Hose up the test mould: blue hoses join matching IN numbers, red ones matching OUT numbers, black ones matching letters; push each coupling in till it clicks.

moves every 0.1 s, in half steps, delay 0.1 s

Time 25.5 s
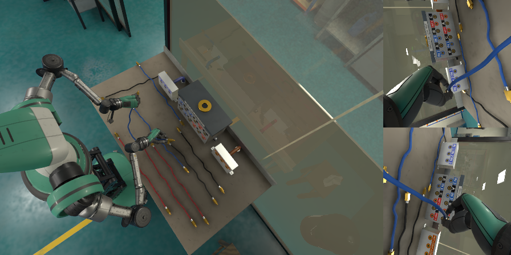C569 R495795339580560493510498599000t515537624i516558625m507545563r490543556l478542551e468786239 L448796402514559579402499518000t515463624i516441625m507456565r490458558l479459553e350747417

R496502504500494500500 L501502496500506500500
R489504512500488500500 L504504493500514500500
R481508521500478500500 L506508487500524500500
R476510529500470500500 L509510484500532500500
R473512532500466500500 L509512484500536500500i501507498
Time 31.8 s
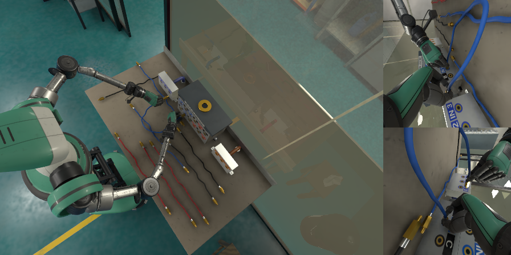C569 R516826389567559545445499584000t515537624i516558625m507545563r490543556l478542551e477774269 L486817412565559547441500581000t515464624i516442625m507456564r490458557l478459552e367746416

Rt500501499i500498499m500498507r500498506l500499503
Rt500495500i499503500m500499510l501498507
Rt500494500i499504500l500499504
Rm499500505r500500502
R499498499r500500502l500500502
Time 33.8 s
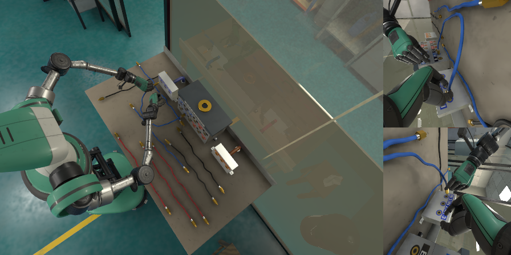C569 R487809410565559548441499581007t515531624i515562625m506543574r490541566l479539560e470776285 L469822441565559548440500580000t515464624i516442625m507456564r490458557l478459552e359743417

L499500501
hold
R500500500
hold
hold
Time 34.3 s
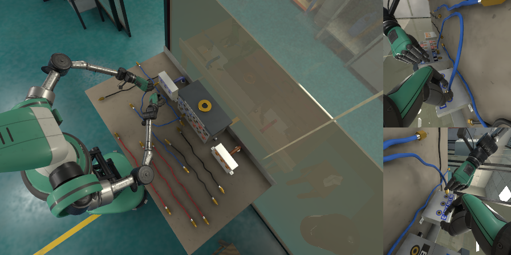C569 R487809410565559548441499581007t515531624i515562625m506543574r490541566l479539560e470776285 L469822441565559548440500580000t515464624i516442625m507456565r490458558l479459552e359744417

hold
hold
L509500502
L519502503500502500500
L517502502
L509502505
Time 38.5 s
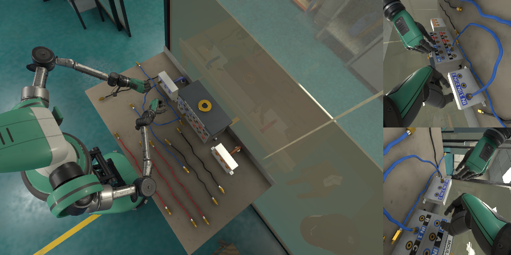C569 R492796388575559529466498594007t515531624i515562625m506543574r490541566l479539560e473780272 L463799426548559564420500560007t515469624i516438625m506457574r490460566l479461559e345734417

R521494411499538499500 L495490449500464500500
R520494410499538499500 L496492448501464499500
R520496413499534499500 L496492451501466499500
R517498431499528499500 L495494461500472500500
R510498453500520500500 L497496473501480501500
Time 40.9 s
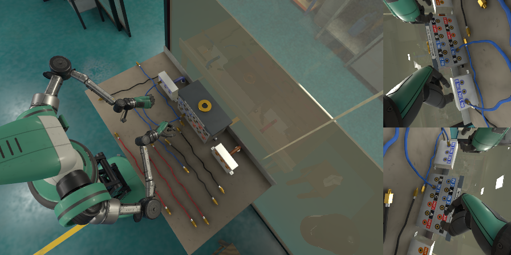C569 R509794348581558498504499600007t515531624i515562625m506543574r490541566l479539560e483785244 L471796400520559578403500525007t515469624i516438625m506457574r490460566l479461560e367739406

B510442501
B510447501
B508455500
B506465500
B504478500
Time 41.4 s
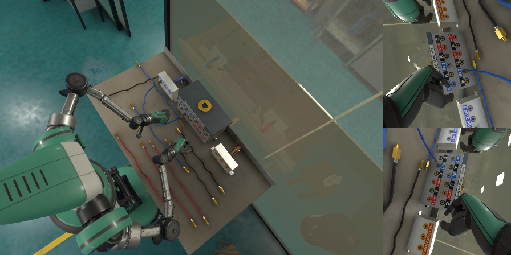C569 R531794326581559498504498600007t515531624i515562625m506543574r490541566l479539560e505785223 L494796377520559578403500525007t515469624i516438625m506457574r490460566l479461560e389739385

hold
hold
R495498506 L493500507499498499500 B500500500
R512502490500508500500 L504502498500492500500
R534506469500518500500 L523504486500484500500
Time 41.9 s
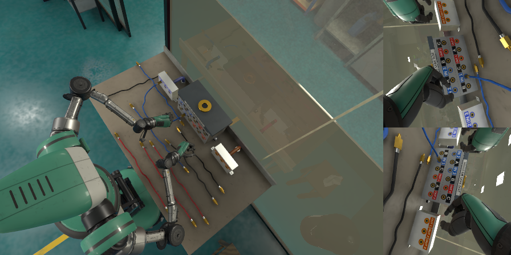C569 R535794323581558498503498600007t515531624i515562625m506543574r490541566l479539560e509785219 L497796375520559578403500524007t515469624i516438625m506457574r490460566l479461560e394739381

R552510452500526500500 L535508483500474500500
R558512448500532500500 L536510484500466500500
R560512446500536500500 L532512486500464500500
R560512446500536500500 L532512486500464500500
R561514445500534500500 L536512484500464500500e585514463
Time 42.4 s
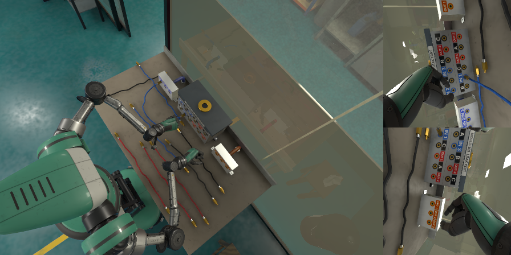C569 R548797310578559478528498596007t515531624i515562625m506543574r490541566l479539560e509785215 L504799371500559580400500500007t515469624i516438625m506457574r490460566l479461560e412742377

R564514442499534499500 L537512483501466499500
R564518442499536499500 L537516483501466499500
R563524446500536500500 L536524484500464500500
R560534449500534500500e503500500 L536534484500464500500
R557546449500532500500e501500501 L535544483500466500500
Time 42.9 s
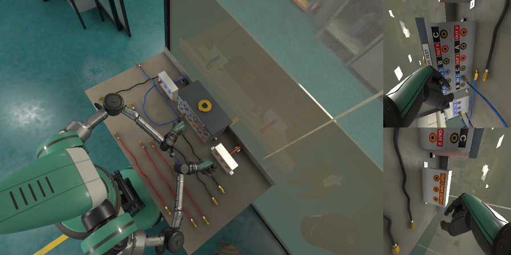C569 R565802294566559454558498582007t515531624i515562625m506543574r490541566l479539560e508785213 L513804366473559576406500466007t515469624i516438625m506457574r490460566l479461560e433748365

R547566457500528500500 L529564486500474500500
R534580469499520499500 L522578490501482499500
R519576479499512499500 L510576498501490499500
R509556490 L500558503501496499500e511526473
R504532496 L499534504
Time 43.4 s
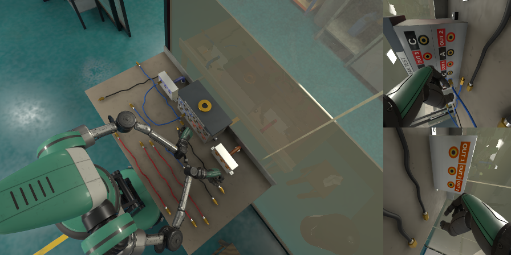C569 R576820283554559440575499566007t515531624i515562625m506543574r490541566l479539560e506788215 L519821362456559567416499446007t515469624i516438625m506457574r490460566l479461560e446760348

R500516497 L500514503499500499500
R500504500500500500500 L499504501
R500500500
L500500500
hold
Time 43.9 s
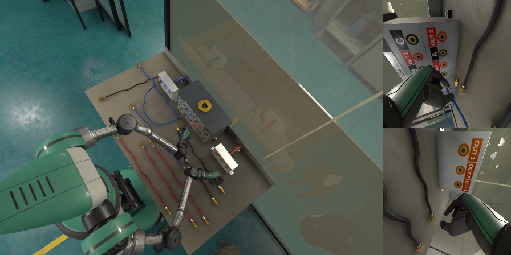C569 R576824282554559440575499566007t515531624i515562625m506543574r490541566l479539560e506789215 L518826363456560567416500445007t515469624i516438625m506457574r490460566l479461560e446762346

hold
R504516498 L503516497500502500500
R508532497503500500500 L504532496501504501500
R507540498 L504540496501504501500
R506540497501502501500 L506540497500504500500
R503536497 L501536499
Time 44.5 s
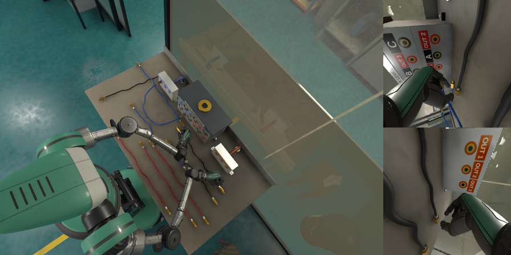C569 R578830282554560440575498566007t515531624i515562625m506543574r490541566l479539560e505790216 L519832362457559568415499447007t515469624i516438625m506457574r490460566l479461560e447765343

R503528497 L499528501
R504518496 L496518504
R505508491 L495508509
R508502491 L493502510
R505502494 L495502509
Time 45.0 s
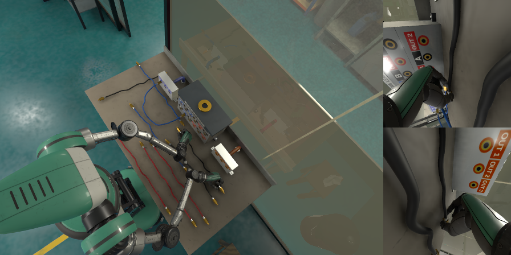C569 R579837281553560440576498565007t515531624i515562625m506543574r490541566l479539560e503791216 L519838363457559568415499448007t515469624i516438625m506457574r490460566l479461560e447768340

R504500496
Rt500503499i500497499r500500499
Rt501507498i501493498m500500498r500500497l500500498 Lt500496499i500503499r500500499
Rt501508498i501492498m500500497 Lt501491498i501508498m500500497r500500497l500500498
Rt501504499i501496499m500500497r500500497l501500497 Lt502486496i502513496
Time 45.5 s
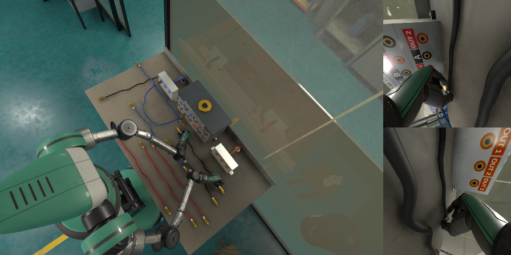C569 R580837280553560440576498565004t515533623i516560625m506543573r490541565l479539559e504791216 L519838364457559568415499448006t515468624i516438625m506457574r490460566l479461560e446768341

Rm500500497r500500497 Lt501492498i501509498m500500497r500500497l501500497
Rm500500497r500500497l501501497 Lt500493498i501508498m500500497r500500497
Rm500500497r500500497 Lt501492497i502509497m500500497r500500497l501499497
Rt500503500i500496499m500500497r500500497l500500498 Lt501490497i502511496m500500497r500500497
Rm500500497r500501498l500501498 Lt501489497m500500497r500500497l500500498
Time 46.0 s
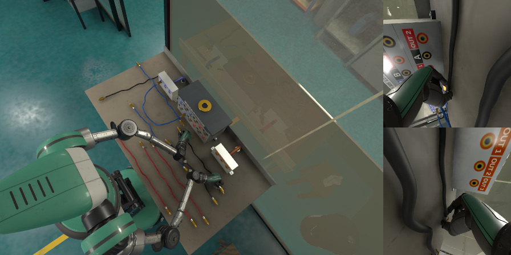C569 R580837280553560440576498565003t516534623i516560625m506544568r490540561l479540555e504791216 L519838364458559569415500448000t515463623i516442625m507456569r490460562l479461556e446768341

Lm500500497l500500498
Rt501505499m500501499r500501499l500501499 Lm500500497r500499497l500500498
Li502512496m500500497l500499498
R501502499
hold
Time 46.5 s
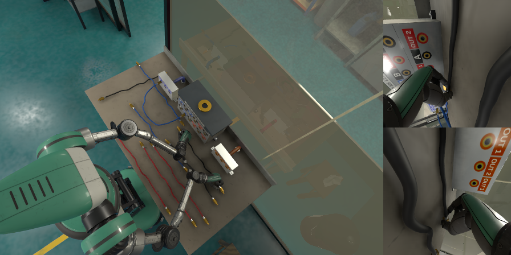C569 R580837280553560440576498565003t515534624i516559625m506544566r490541559l479541553e504791216 L519838364458559569415500448000t515462623i516441625m507456565r490459558l479460552e446768341

Ri501494499r500501499 Lt501489496m500499499r500499499l500499499
Rt501507498i501493498m500500499
Rt501508498i501492498m500500498r499501498l500501499
Rt501504499i501496499m500500499r500500499l500500499 Lr499499499
Rt500499500i500501500m500500501r500499501l500500501
Rl500499501
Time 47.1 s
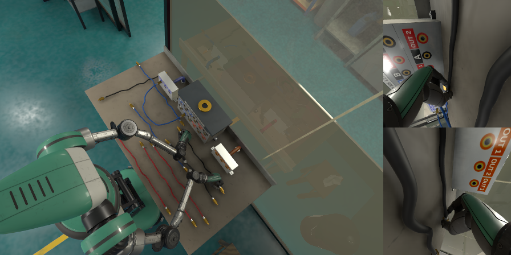C569 R580837280553560440576498565003t515534624i516559625m506545564r490542557l478541552e504791216 L519838364458559569415500448000t515462623i516441625m507455563r490458556l478458551e446768341

Rt500498500i500502500r500500501
hold
hold
R499502501
R495502506i499502500
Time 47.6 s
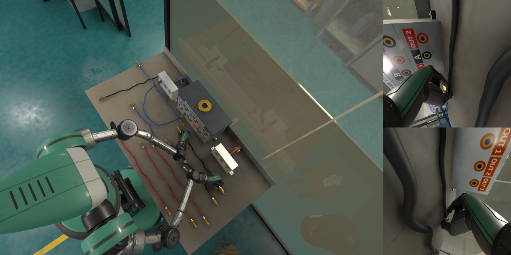C569 R580837280553560440576498565005t515532624i516560625m506545566r490542558l478540553e504791216 L519838364458559569415500448000t515462623i516441625m507455563r490458556l478458551e446768341

Ri499503500
R500502503
R503500500t501502500i500501501m500499509r500498508l501499507
Rt500504500i500499501
hold
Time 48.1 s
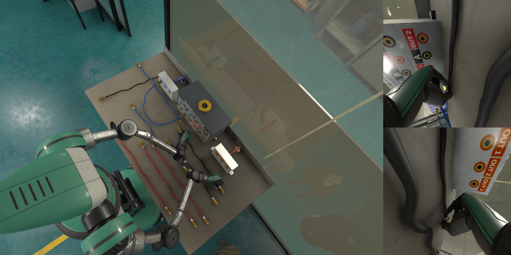C569 R580837280553560440576498565005t515532624i516561625m506543570r490540563l479539557e503791216 L519838364458559569415500448000t515462623i516441625m507455563r490458556l478458551e446768341

Rt500504500i500496500
Rt500502499i500497499
Rt501507497i501492497m500500498r500501498l500500498
Rt501512495i502487495m500500497r500500497
Rt501510497i502489496m500500497r500500497l501500497
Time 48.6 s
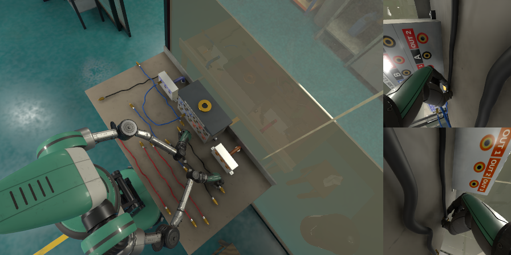C569 R580837280553560440576498565000t515536623i516559625m506544574r490540565l479539559e504791216 L519838364458559569415500448000t515462623i516441625m507455563r490458556l478458551e446768341

R499502499t501510497i502488496m500500497r500500497
Rm500500497r500500497l501501497
Rt501510497m500500497r500500497
Rm500500497r500500497l500500498
Rm500500497r500500497l500500498
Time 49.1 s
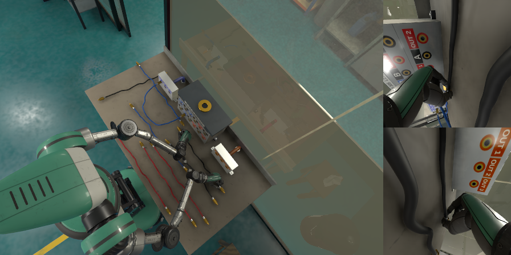C569 R580837280553560440576498565000t515538623i516559625m506544569r490540561l479540555e503791216 L519838364458559569415500448000t515462623i516441625m507455563r490458556l478458551e446768341

R500498500 L499498499
R496486502500498500500t501510497m500500497r500501498l500501498 L497484497
R490466505500496500500t501508498i502489497m500500497l500501498 L496464496500504500500t501491497i502511497r500499500
R471440511500490500500t500504499i501494498e511488473 L485440489500512500500t501496499i501506499e484460550
R448424518500482500500t500503499m500501499r499502499e511486464 L474426481500518500500t500497499i500505499r500500501
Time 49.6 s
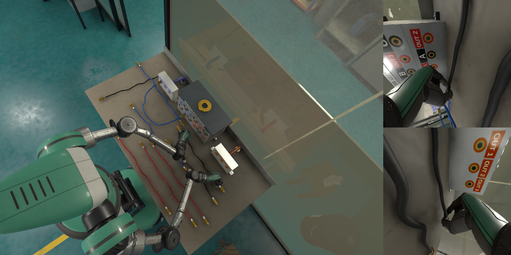C569 R578832281554560441574498567000t515537623i516558625m507544564r491541557l479541552e504790215 L518833363459559570413499450000t515463623i516442625m507455563r490457556l478458551e445767344

R430426520500476500500t501505499e506488457 L459428479500524500500t500495499i500506498m500500501l500500501
R420436522500470500500t501507498i501492498 L451436477499530501500t500493498i501508497
R415444522500468500500t501509498i501491498m500500499 L445444477500534503500t501491497i502509497
R412450523500466500500t501510497i502490497 L441450479501534501500t501490497i502511497m500500499r500499499l501500499
R412456523500464500500t501512496i502488496r500501499 L441456479500534500500t501489496i502512496
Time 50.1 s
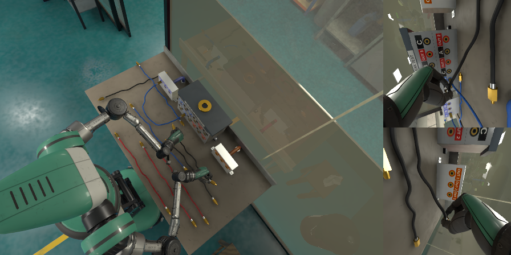C569 R561816287567560456557498582000t515537624i516558625m507545564r490542557l479541551e505787204 L508817359477559577404499472000t515463624i516442625m507455564r490457557l478458552e433754363

R413460524500464503500t501514495i502486495 L442460480500536500500t501487496i502513495
R418464528500466503500 L444464484501536501500i502513495e430462542
R424468531500466500500 L450468490500536503500e431458534
R428472535500464500500l500501500 L457472494499536501500
R434474537500464500500 L460476496500536500500
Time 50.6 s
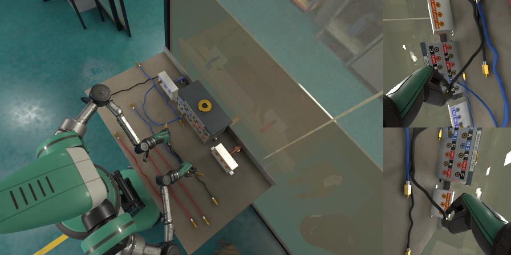C569 R536805296578560482524498597000t515537624i516558625m507545563r490543556l478541551e505786198 L493806354507559580400499509000t516463624i517442625m507455563r490457556l478458551e415744376

R440478540500464500500 L465478500501534501500
R444482544499464501500e510492509 L471482506500534503500
R448486548499464501500e512492516 L476486511499536501500
R453488552501464501500e511494518 L482490514500536500500
R459492554501464501500 L485494516500536500500
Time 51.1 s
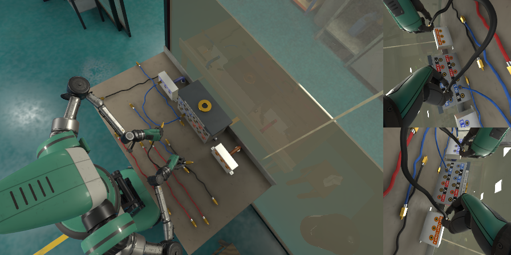C569 R521800309580560509490499599000t515537624i516558625m507545563r490543556l478542551e507784200 L486801355532559574409499541000t516463624i517442625m507455563r490457556l478458551e391738381

R464496557500464500500 L490496520500536500500e409506490
R469500561500464500500 L494498524499536501500
R473502565501464501500 L497502527499536501500
R481508569501464501500 L506506532500536500500
R491520573501466501500 L513512536499536499500
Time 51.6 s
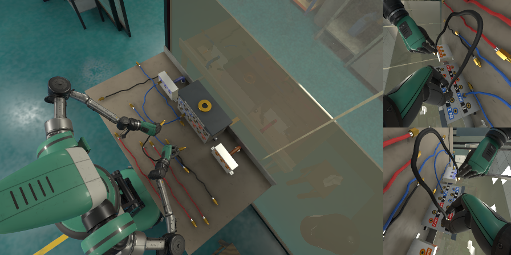C569 R512799326572560535458498591000t515537624i516558625m507545563r490543556l478542551e510783208 L485801361555559559428498569000t516463624i517442625m507455563r490457556l478458551e370738379

R513538572499474501500 L527518541499528499500
R537552566500482500500 L543526545500518500500
R554560557 L552536544499508501500
R563566549 L556538543
R564566545 L556538540
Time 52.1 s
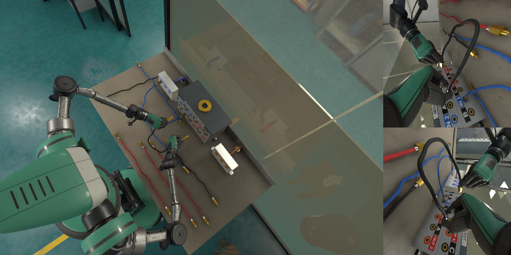C569 R519812345565560547443498582000t515537624i516558625m507545563r490543556l478542551e512782219 L495808372565559548441499581000t516463624i517442625m507455563r490457556l478458551e376737380

R561564542 L551536539
R553554537500500500500 L541530532
R540540528 L532522524
R525522514 L519510515
R510510504 L507504504
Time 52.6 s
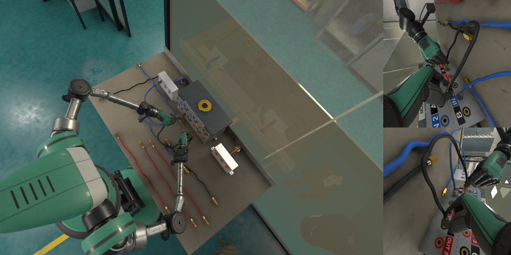C569 R533825355565560547443498582000t515537624i516558625m507545563r490543556l478542551e511781231 L507816380565560547441499581000t516463624i517442625m507455563r490457556l478458551e390743381

R503502500
hold
L500498500
hold
hold
hold
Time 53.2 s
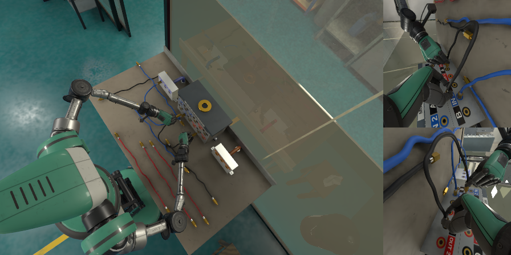C569 R534826355565560547443498582000t515537624i516558625m507545563r490543556l478542551e511780232 L508817381565559548441499581000t516463624i517442625m507455563r490457556l478458551e391744381

hold
hold
R499498504497498503500
R500496508496498504500
R503496508
R506498505
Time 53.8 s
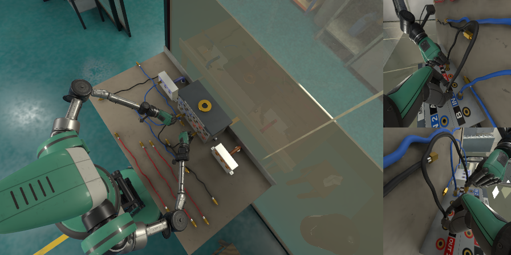C569 R534826356563562546442498581000t515537624i516558625m507545563r490543556l478542551e512779233 L508816381565559548441499581000t516463624i517442625m507455563r490457556l478458551e391744381

R506500503
R506500500
R507500498
R507500498
R507500504
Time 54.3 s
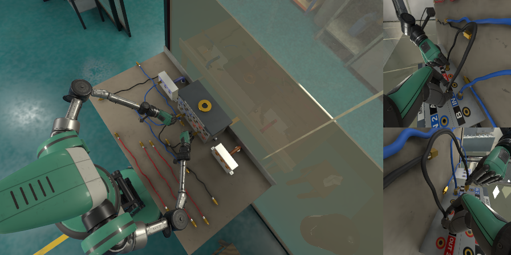C569 R536826357563562546442498581000t515537624i516558625m507545563r490543556l478542551e512777234 L508816381565559548441499581000t516463624i517442625m507455563r490457556l478458551e391744381

R509498508
R513498509
R519498509
R524498509500500500500
R530498508
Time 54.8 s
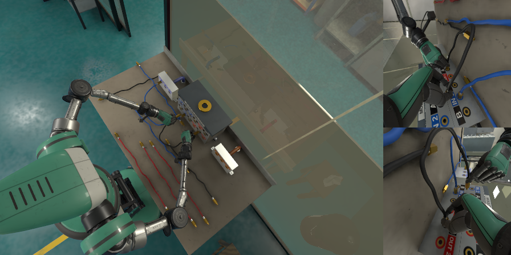C569 R537826358563562546442498581000t516537624i516558625m507545563r490543556l478542551e513776237 L507816381565559548441499581000t516463624i517442625m507455563r490457556l478458551e391744381

R536496508
R543496509
R543498509
R534498507
R523500502
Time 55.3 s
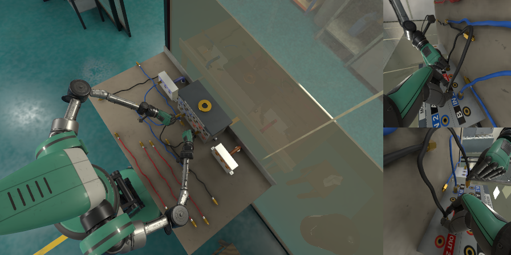C569 R539826359562563547441498580000t517537624i516557625m507545563r490543556l478542551e514772239 L507816381565559548441499581000t516463624i517442625m507455563r490457556l478458551e391744381

R508500500
R497502497
R488500495
hold
R491500495
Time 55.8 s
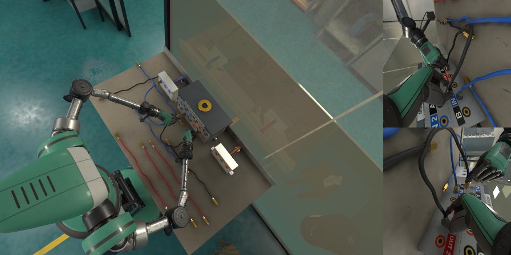C569 R538826358563562546442498581000t515537624i516558625m507545563r490543556l478542551e513775237 L508817381565560548441499581000t516463624i517442625m507455563r490457556l478458551e391744381

R493498496
hold
Rt502513496
R493498496t502509497i502490496m500500502r500499502l501499501
R493498493t501501500i500498499m500500504r500497504l501499503 L499496499
R490490493t501495500i500503500m500499508r500498508l501498504 L499490499
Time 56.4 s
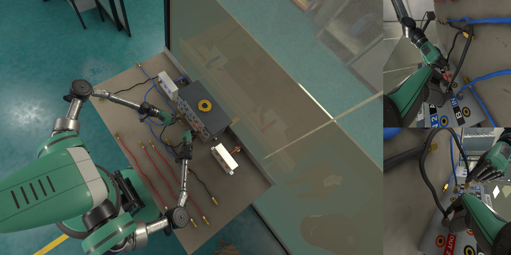C569 R538826358563562546442498581000t514537624i516558625m507545564r490542557l478542552e513776236 L508817381565559548441499581000t516463624i517442625m507455563r490457556l478458551e391744381

R487476494t501494500i500504500r500499505l501498507 L499482499
R484450491t500494500 L499474499
R480428487t500497500m499500502r500500502l500499504 L499470499
R477416484t500500501m499500502r500500502 L500474500t501491497i501509497
R476416481t500501500i499500500m500500502r500500502 L500480500t500495498i500506498
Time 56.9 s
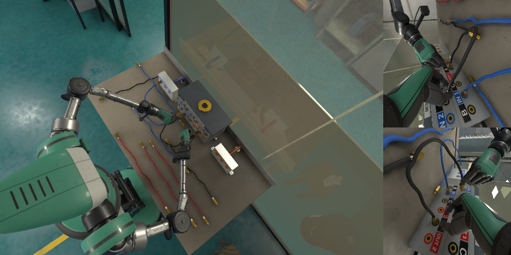C569 R534814356563562546442498581008t515531624i516562625m506544572r490540564l479539559e515774232 L508811381565559548441499581000t516463624i517442625m507455563r490457556l478458551e390740381

R476416481t500501500m500500502 L501484499m500500501r500501501l500500501
R478420485501500499500r500500501 L501486501m500500502
R488446492503498497500 L509492508501498499500
R501478499504498496500 L516500512500498497500
R506496503 L513504509499498499500
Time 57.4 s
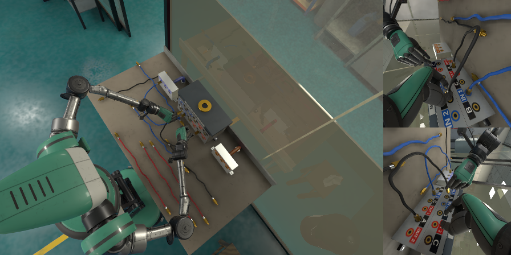C569 R529796352564560548441498581007t515532624i515563625m506544574r490540566l479539560e519769227 L509808382565559548441499580000t515464624i516442625m507455564r490458557l478458552e391736381

L507502507
hold
L500500500
hold
hold
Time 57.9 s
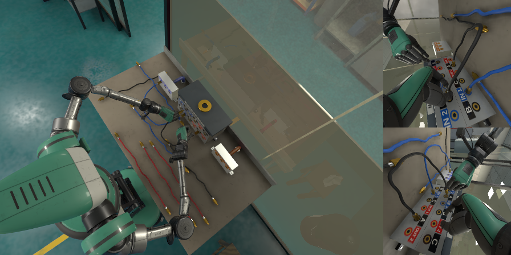C569 R529796352564559548441498581007t515532624i515563625m506544574r490540566l479539560e519769227 L511808383565559548440500580000t515464624i516442625m507455564r490458557l478458552e393738381

hold
L507502501497502503500
R500500500 L516502503497502506500
L514500505
L509500505
L503500506
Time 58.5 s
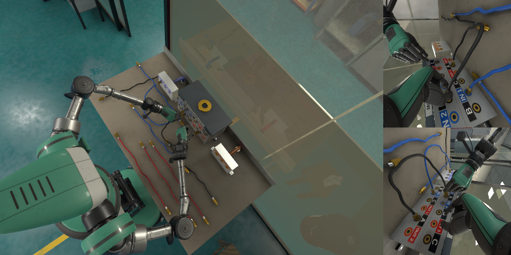C569 R530796352564560548441498581007t515532624i515563625m506544574r490540566l479539560e519769227 L513809384564561547441499581000t515464624i516442625m507455564r490458557l478458552e397735380

L502498507
L502500507
L503500506
L506500505
L510498507
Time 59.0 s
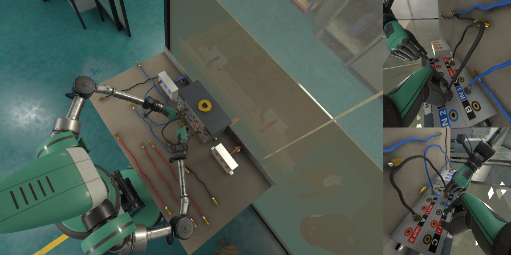C569 R529796352564560548441498581007t515532624i515563625m506544574r490540566l479539560e519769227 L514809386564561547441500581000t515464624i516442625m507455564r490458557l478458552e398735380

L510498509
L510496512t500493498i501507498
L514496521t500491498i502508498m500500499
L515496528t500490497i502510497
L516498530t499488497i501511496r500499499
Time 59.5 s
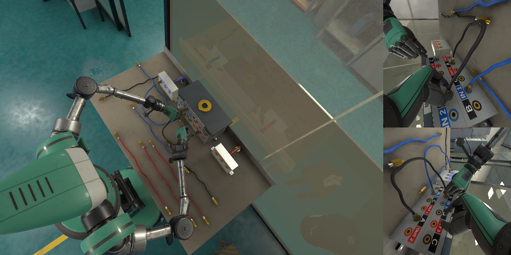C569 R529795352564559549441498581007t515532624i515563625m506544574r490540566l479539560e519769227 L516809387564561547441500581000t517463624i516442625m507455564r490458557l478458552e400735380

L517496535t499487496i501513495l500500499
L519496533m500500499
L520496532501496499500
L515496519
L507496507
